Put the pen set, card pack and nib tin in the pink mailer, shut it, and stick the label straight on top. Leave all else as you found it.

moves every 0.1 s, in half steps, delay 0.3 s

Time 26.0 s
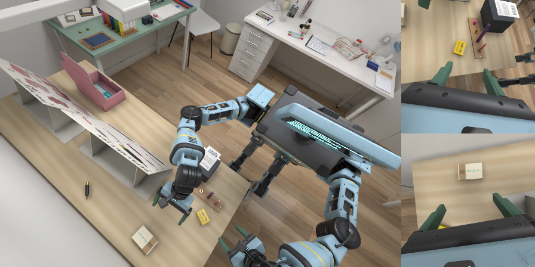C556 R496692276471587461418499558110e519666370 L554691265470576558584492554070e637659268

R459554459496510503500 L459554537497504505500
R470552472 L472548530e479526530
R482540483 L483536523e498518504
R490522492 L492518510e505508496
Re499498502 Le503502499
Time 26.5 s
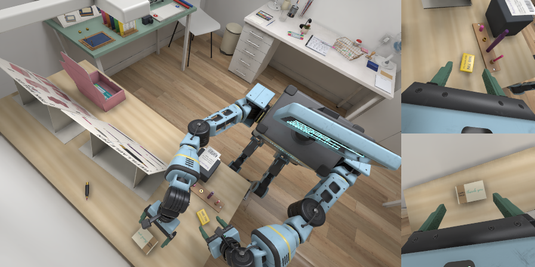C556 R485702263465585462426500567110e528669355 L540704275468574559587499549070e624667282

R497500501497500501500 Le502500501
Le502500501
Le502500501
R500500500 Le502500501
Le502500501
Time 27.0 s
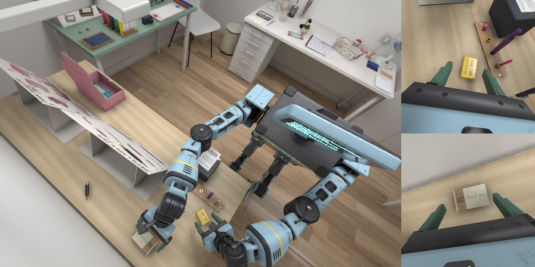C556 R483706261464585461426500567110e528669355 L539707277467574558587500549070e624668282

Le502500501
R500502500 L500502500
R496510498 L500512504
R490522497 L499524511
R489530494502498501500 L498530512
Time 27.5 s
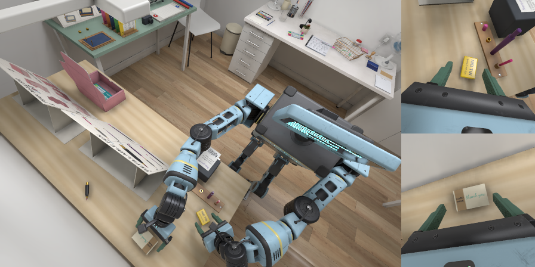C556 R483707261464585460426500567110e528669355 L539708277467574558587500549070e624668282

R489532494 L498532512
R489528494 L498530512501500503500
R490522497 L499526511
R495512497 L499514506
hold
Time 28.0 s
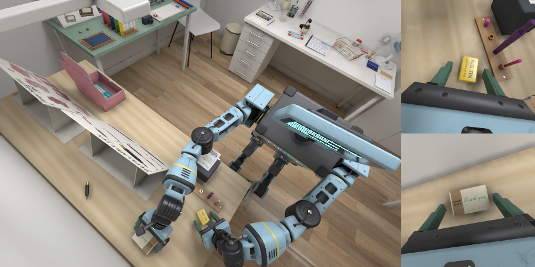C556 R480714260465585461425500567110e531672352 L538716280466574558587500549070e627671278

hold
R500502500500500500460 L500510504499500497460
R500502500500500500460 L500510504499500497460
R497500501500500500460 L500510504500502500460
R497500501500500500460 L500510504501502498460
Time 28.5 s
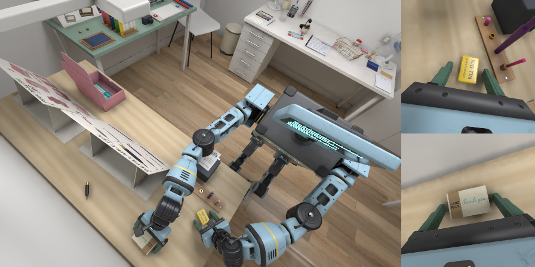C556 R480715260464585461425500567105e532673351 L538716280466574558587501550069e628671277

R498500499500500500490 L498510504499500497460
R498502499500500500490 L498510504498500499490
R501502498500500500490 L498510504500500500490
R500500500 L498510504499500497490
hold
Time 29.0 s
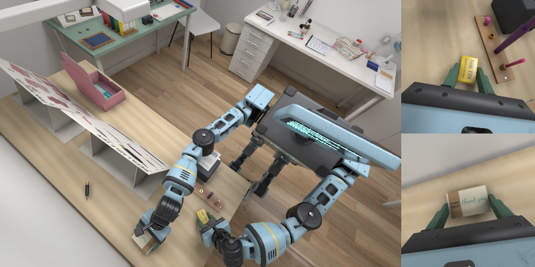C556 R480715260464585461425500567088e532673351 L538716280466574558587501549039e628671276

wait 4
R498502499
R500498500 L499508502
R503484504 L500496500
R506466510 L504478497
R517440519 L510448494
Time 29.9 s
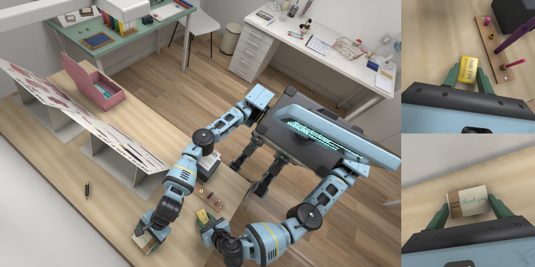C556 R480715260464585461425499567088e532673351 L538716280466574558587501550039e628671277

R530422524501500498500 L518426487
R552422526504500497500 L528418483501494503500
R570432527504498497500 L538424480502486505500
R584442526503498495500 L558434477501486503500
R594452524503498495500 L575444480500490500500
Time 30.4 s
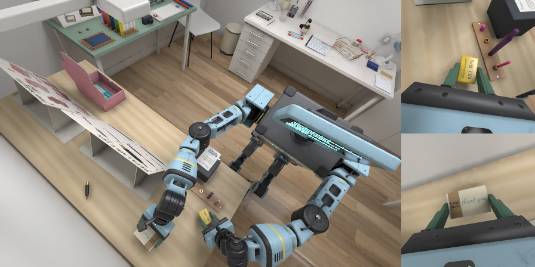C556 R486699265465585461426499567088e525666359 L542702278466574557586501551039e634663270

R598460522503498495500 L581458481500492500500e595462447
R601466519503496495500 L587466479500494500500
R602470518503496495500 L589470480499494497500
R602472518503498495500 L589472480499492497500
R604474519503498495500 L589476479499490497500
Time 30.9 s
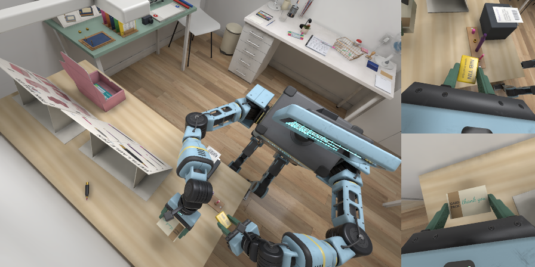C556 R511687271468587462424500565088e522662365 L562688273458574553580502560039e660653254

R604474519502496496500 L589478479499490497500
R604474519504496497500 L590478477499490497500e594484490
R602476518 L589480479499488497500e595482498
R607476518504498497500e526470469 L590478477499486497500
R604478519e528454474 L588482478499486497500e552496501
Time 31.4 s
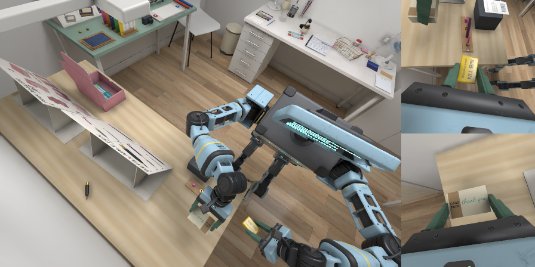C556 R539679277471588463422501563088e524657362 L586681267455575548574502567039e687648248

R598476517503498499500e531438481 L583480477499486497500e584502510
R587480516504498500500e534444480 L577484481498486499500
R568482513e529464480 L556486485498488499500
R545492509e519482486 L535494490501492498500
R520496504 L515498494
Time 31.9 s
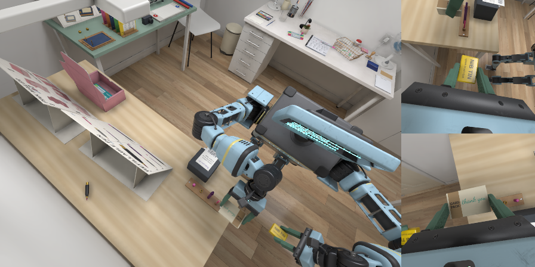C556 R563674281472589464422500562088e532645356 L607676262450576542565501576039e711647250

hold
hold
hold
hold
B500499500
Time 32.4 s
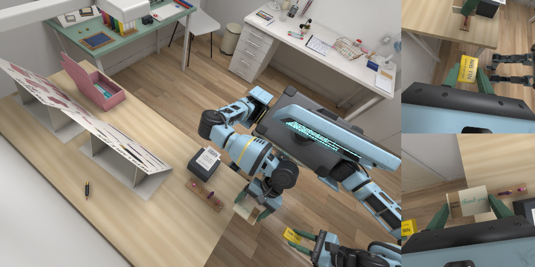C556 R572672283473590465421500562088e534643354 L614675260449576540562500579039e716647251

B500498500
L500500500 B500496500
B499495500
B499493500
B499492500
B499490500
B498488500
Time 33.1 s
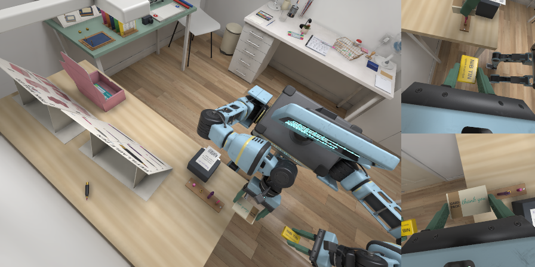C556 R570672284473590465421500562088e533643356 L613675261449576540562500579039e714647253

B498487501
B498486501
B498484500
B498483500
B498481500
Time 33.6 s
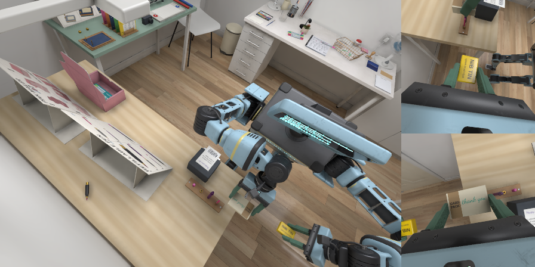C556 R566672289473590465421500562088e528643360 L608675267449576540562500579039e710647258

B498480500
B498479500
B497477501
B497476501
B497475500
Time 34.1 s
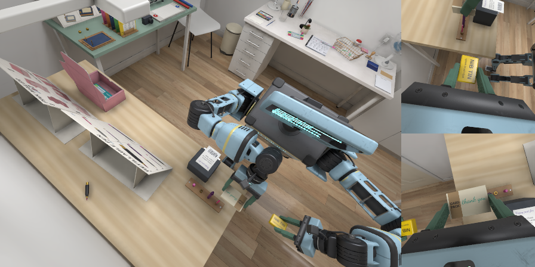C556 R558672296473590465421500562088e521643368 L601675274449576540562500579039e703647265

B497474500
B497472501
B496471501
B496470500
B496469500
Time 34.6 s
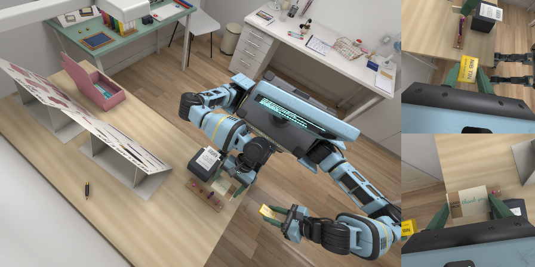C556 R549672305473590465421500562088e511643377 L592675282449576539561500579039e693647275

B496468501
B496467501
B496467501
B496466500
B496464500
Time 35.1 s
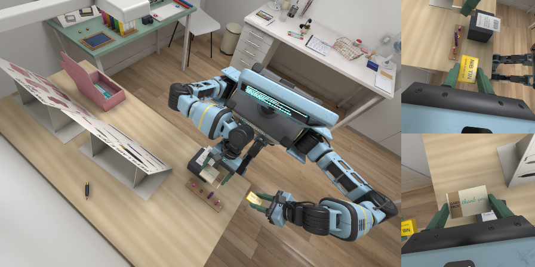C556 R538672316473590465421500561088e498643389 L580675294449576539561500579039e681647287

B496463501
B496463501
B495463501
B495462500
B495461500
